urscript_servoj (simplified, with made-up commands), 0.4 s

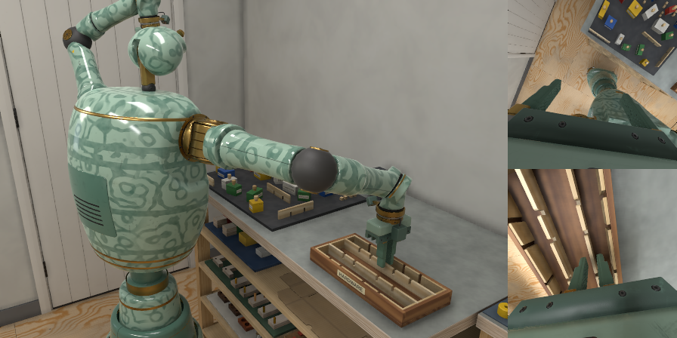R joints 80 100 -94 95 115 -82 -53, 301 -612 51, -1 0 -100, 94 -33 0, 18. L joints 168 51 -106 110 -93 141 -172, 287 239 485, 10 0 -100, 0 -100 0, 110. Torso joints 336. Base. Camera -697 -1019 680, 72 61 -34, 64 -76 -1
right: servoj([1.3967, 1.7511, -1.6423, 1.6526, 2.0004, -1.4337, -0.9216])
right: rq_move(214)
left: servoj([2.9399, 0.8855, -1.8487, 1.9161, -1.6310, 2.4681, -3.0046])
left: rq_move(0)
set_torso([0.336])
set_base([0.000, 0.000, 0.0000])

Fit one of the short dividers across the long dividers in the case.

right: servoj([1.4119, 1.7859, -1.5331, 1.6813, 2.0716, -1.5928, -0.8627])
set_base([0.000, 0.000, 0.0001])
